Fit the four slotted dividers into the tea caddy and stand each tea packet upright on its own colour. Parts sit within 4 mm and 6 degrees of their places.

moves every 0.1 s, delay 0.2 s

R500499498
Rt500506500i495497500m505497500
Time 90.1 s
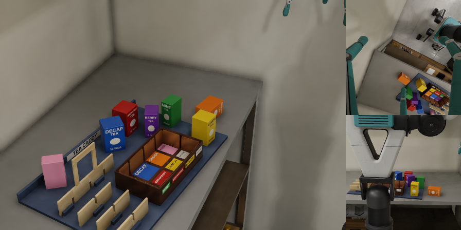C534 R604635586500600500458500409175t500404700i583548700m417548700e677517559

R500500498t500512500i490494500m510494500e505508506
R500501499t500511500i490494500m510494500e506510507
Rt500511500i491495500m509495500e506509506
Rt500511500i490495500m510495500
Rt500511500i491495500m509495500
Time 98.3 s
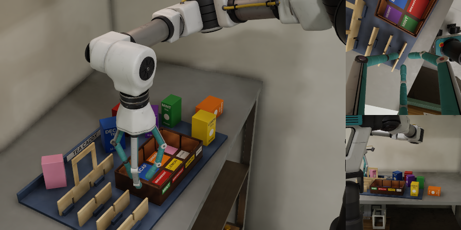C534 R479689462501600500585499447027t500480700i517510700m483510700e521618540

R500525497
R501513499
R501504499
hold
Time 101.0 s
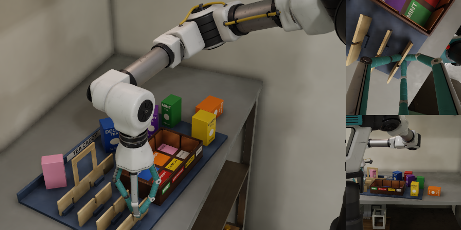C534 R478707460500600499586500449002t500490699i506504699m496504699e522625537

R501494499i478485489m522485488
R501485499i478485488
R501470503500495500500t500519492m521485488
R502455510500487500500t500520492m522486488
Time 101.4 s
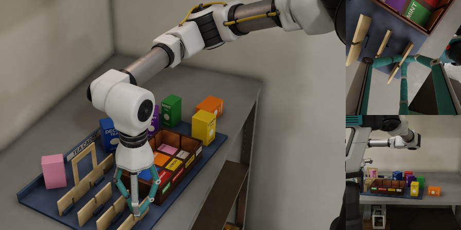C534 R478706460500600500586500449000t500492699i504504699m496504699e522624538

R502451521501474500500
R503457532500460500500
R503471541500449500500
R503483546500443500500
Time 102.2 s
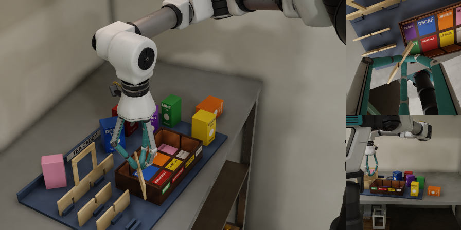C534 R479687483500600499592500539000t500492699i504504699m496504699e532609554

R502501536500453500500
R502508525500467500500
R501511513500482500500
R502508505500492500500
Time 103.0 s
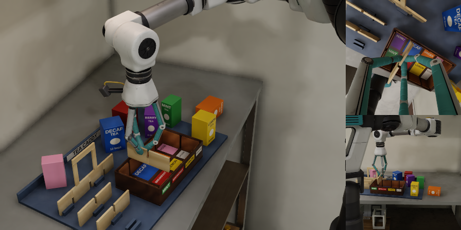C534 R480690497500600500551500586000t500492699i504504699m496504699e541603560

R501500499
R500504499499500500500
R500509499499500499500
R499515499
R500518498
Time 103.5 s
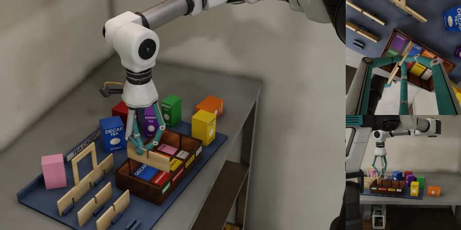C534 R479692498501600499551501586000t500492699i504504699m496504699e541604560

R501522498499500500500
R502526499
R501526499
R501523499
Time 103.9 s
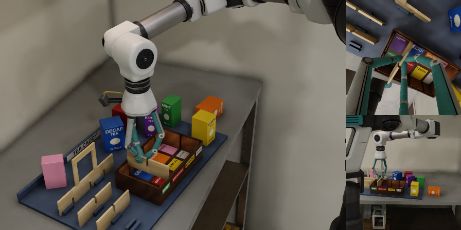C534 R479699497501600498551501586000t500492699i504504699m496504699e540607559

R501514499
hold
hold
hold
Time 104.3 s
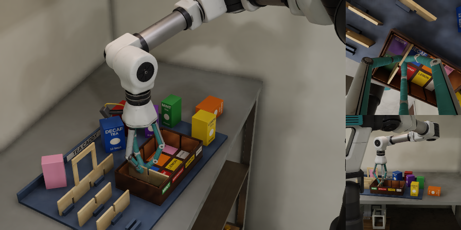C534 R479705497501600498551501586000t500492699i504504699m496504699e540609558

Rt500510496i489493495m511492495
Rt500501500i500500501m500500501
Rt500499500i501500500m499500500
Rt500499500i501500500m499500500
Rt500498500i501500499m499500499
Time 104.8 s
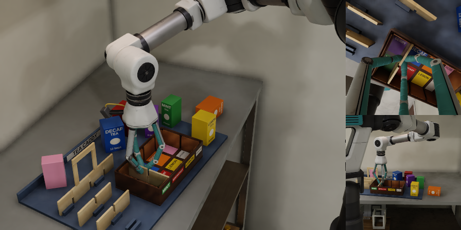C534 R479705497501600498551501586004t500490700i506506700m495506700e540609559

Rt500498499i502501499m498501499
Rt500492500i508504500m490505500
Rt500491500i510504500m489505500
Rt500495500m492503500
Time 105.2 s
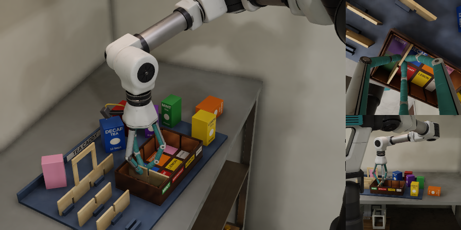C534 R479706497501600498551501586012t500486699i509507699m491507699e540609558

Rt500499500i504501500
R500493499
R500482499
R495471494500490501500
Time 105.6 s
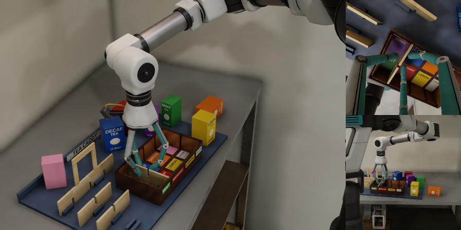C534 R479705497501600498551501586027t500480699i517510699m483510699e540609559

R486465486500474501500
R476471477501456501500
R468486471501445501500
R465500468501439501500
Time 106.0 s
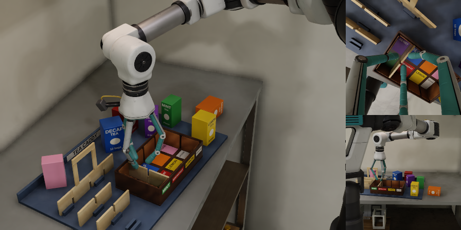C534 R474695493501600498521502598027t500480699i517510699m483510699e536607557

R465508468501436501500
R466511468500436501500
R466511469500437501500
R470510473500445501500
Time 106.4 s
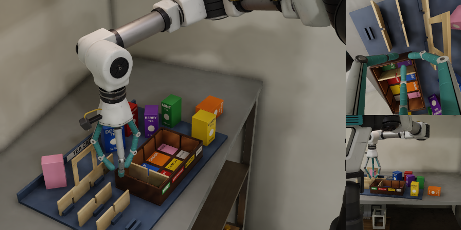C534 R461698482501600499449501586027t500480699i517510699m483510699e524611546

R477507479501457501500
R486504487501472501500
R494501493500486501500
R499500497
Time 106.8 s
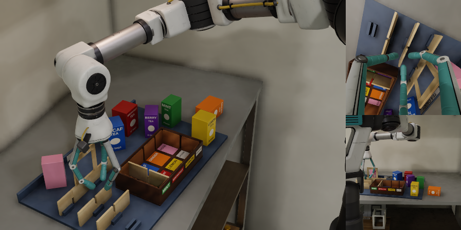C534 R454700476501600500416501555027t500480699i517510699m483510699e516613537

hold
hold
hold
R501505499
R501512499
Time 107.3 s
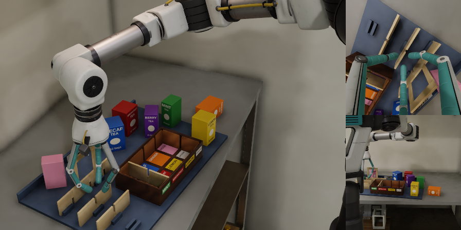C534 R453701475500600500414501551027t500480699i517510699m483510699e516613537

R502517499e500504498
R502516499
R502510499
R501504499
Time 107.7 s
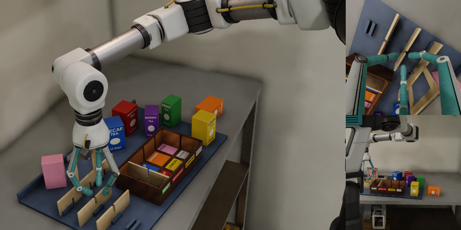C534 R453705475501600500414501551027t500480699i517510699m483510699e515614536

R501501499
hold
hold
hold
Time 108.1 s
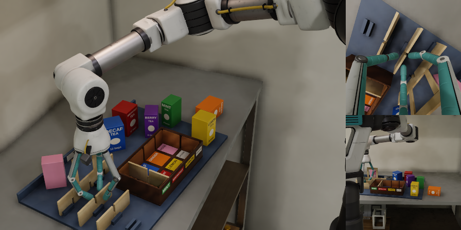C534 R453707475500600500414501551027t500480699i517510699m483510699e515614536

Rt500505500i497498500m503498500
hold
Rt500505500i497498500m503498500
Rt500505500i497498500m503498500
Rt500505500i497498500m503498500
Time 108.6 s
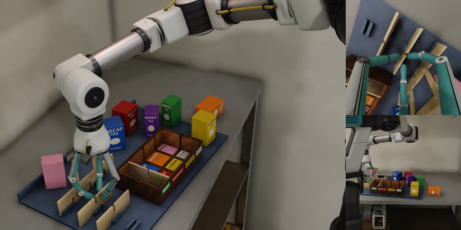C534 R453707475500600500414501551019t500486699i514508699m486509699e515614536

Rt500505500i497498500m503498500
Rt500505500i496498500m503498500
Rt500499500m503498500
Rt500499500i501500500m504497500
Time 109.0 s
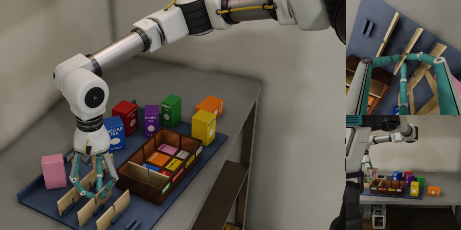C534 R453707475500600500414501551010t500491700i511506699m489507699e515614536

Rm504497500
Rm504497500
Rt500505498i495497498m504497498
Rt500513495i485492494m511492494
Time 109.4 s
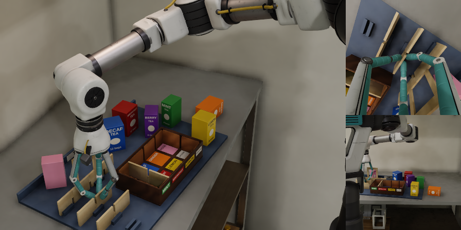C534 R453707475500600500414501551009t500489700i511506699m493505700e515614536

Rt500519492i478488491m519488490
R501493499t500520492i482488492m519486490
R501484499i485487492
R503469501500502500500t500518493i482488491m518485490
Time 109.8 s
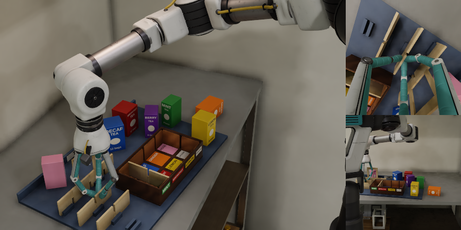C534 R453706475500600500414501551001t500492698i504505697m496504698e515614536

R508453504500507500500
R518447513500519500500
R533452524500534500500
R547469534500547500500
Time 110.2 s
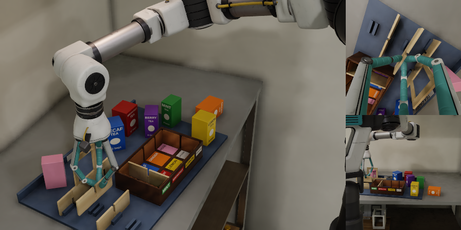C534 R455694477500600500418500558000t500492699i504504697m496504698e517609540

R554486540500555500500
R557498542500559499500
R558504542500560499500
R557506541500559499500m517484490
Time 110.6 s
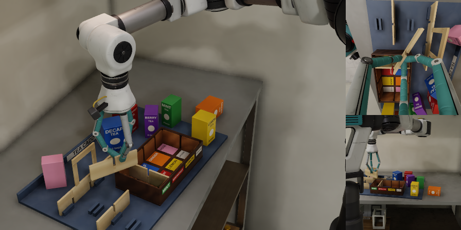C534 R472687489499600499465500594000t500492699i504504697m496504698e532604555

R555506539500557499500
R548505534500550499500
R536503525500539499500
R523502515500525499500
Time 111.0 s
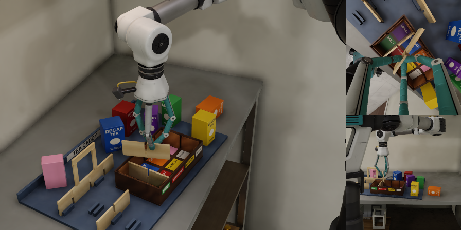C534 R490689503500600499530501595000t500492699i504504697m496504698e551599566

R512500507
hold
hold
R501499499501500500500
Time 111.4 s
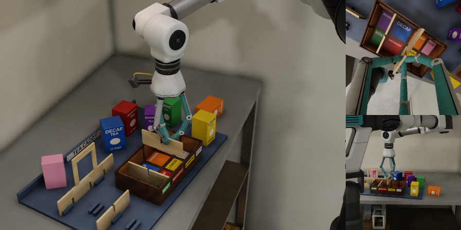C534 R496690508500600499551500586000t500492699i504504697m496504698e557596569

hold
hold
R501504498500498502500m517483490
R501510497500497503500
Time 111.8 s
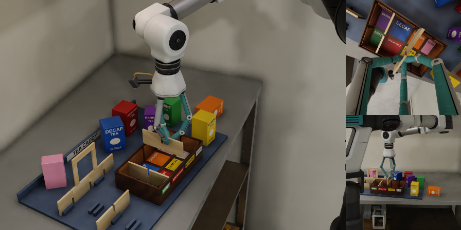C534 R496690508500600500551500586000t500492699i504504697m496504698e557596568

R501515498
R501518498
R501522499
R501527499
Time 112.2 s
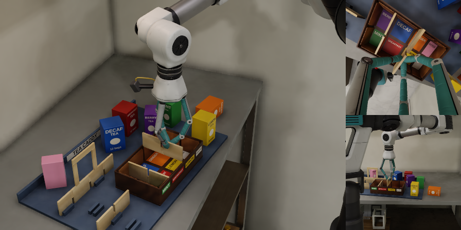C534 R496695507498600500548501588000t500492699i504504697m496504698e557597568

R501527499500500501500
R501523498
R501514499
Rm516482490
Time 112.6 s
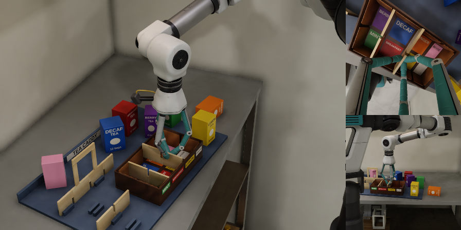C534 R496704507498600500548501588000t500492699i504504697m496504698e555600567

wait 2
Rt500514495i487491494m513487493
Rt500505498i495497498m504495498
Rt500499500i501500500m499500500
Rt500499500i501501500m499500500
Rt500499500i501501500m499501500
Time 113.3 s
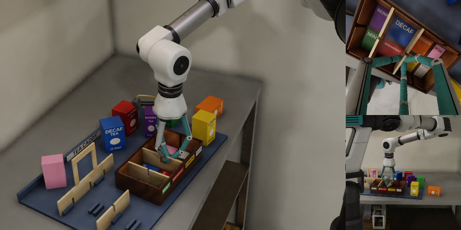C534 R496705507497600500548502588005t500489699i505505698m494505699e555601567

Rt500498500i502501500m498501500
Rt500494500i505502500m493503500
Rt500492500i510504501m489504500
Rm492503500
Ri506502501
R501497499m499501501
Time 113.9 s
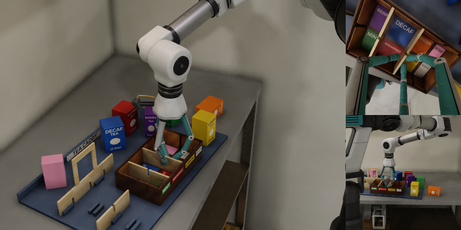C534 R496705507497600500548502588024t500481699i514510698m484509699e555601567

R501490499
R500480497500502500500
R494467489500511500500
R485461478499523499500e485497495
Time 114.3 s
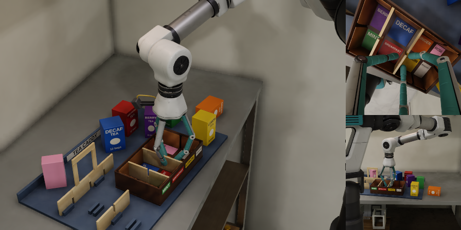C534 R496704507497600500548502588027t500481699i517510699m483510700e556600567

R476470465499538499500e469509486
R468485456499549499500e457518478
R465498451499556499500e451526470
R463503449499558499500e451527466
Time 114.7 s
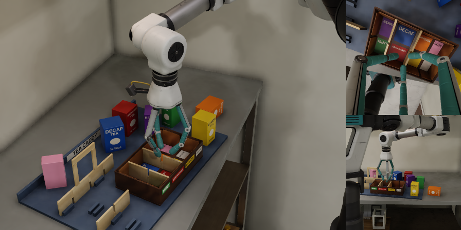C534 R489693498498600499577502564027t500481699i517510699m483510700e547602564

R464505449499559499500e453526462
R464506449500558499500
R465506451500556499500
R468507454500552499500
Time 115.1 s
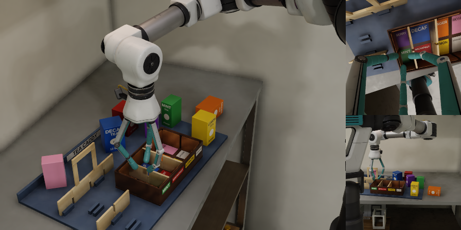C534 R477695483500600499600501509027t500481699i517510699m483510700e530611551

R477511466500539500500
R487514479500525501500
R495512491
R499506497500504501500
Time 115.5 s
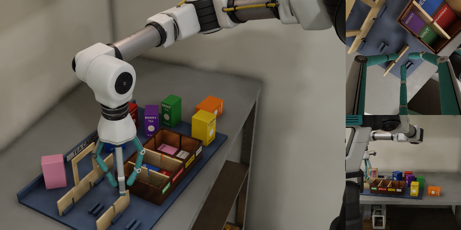C534 R467698469501600500589499455027t500481699i517510699m483510700e520618539

hold
hold
hold
hold
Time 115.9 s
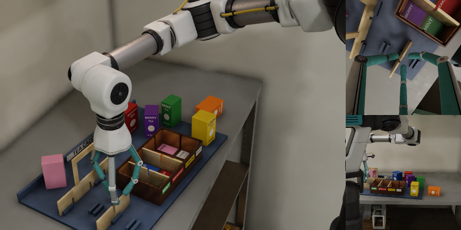C534 R466701468500600500586500449027t500481699i517510699m483510700e519619538

hold
R502505499
R503511499
R503517499
R502516499
R501511499
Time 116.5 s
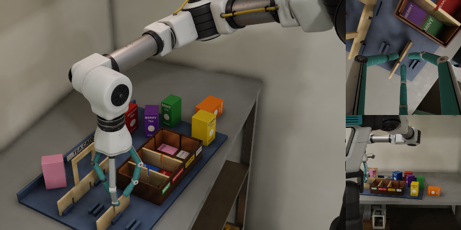C534 R466703468500600500586500449027t500481699i517510699m483510700e520620538

R501505499
hold
hold
hold
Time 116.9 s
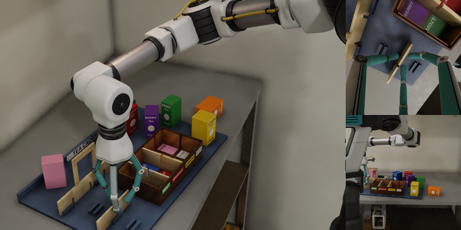C534 R466707468500600500586500449027t500481699i517510699m483510700e520621537

Rt500501501i499499501m503498500
Rt500504501i497498501m505497500
Rt500504500i496498500
Rt500506500i495497500m505497500
Rt500506500i495497500m505497500
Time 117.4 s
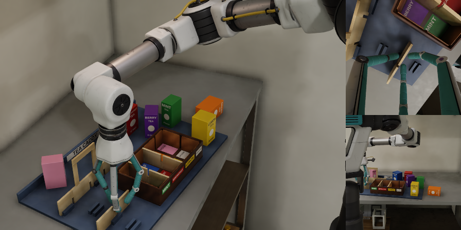C534 R467707467500600500586500449020t500483700i515509700m486508700e520621537

Rt500505500i496497500m505497500
Rt500506500i495497500m505497500
Rt500501500i495497500m501499500
Ri495497499
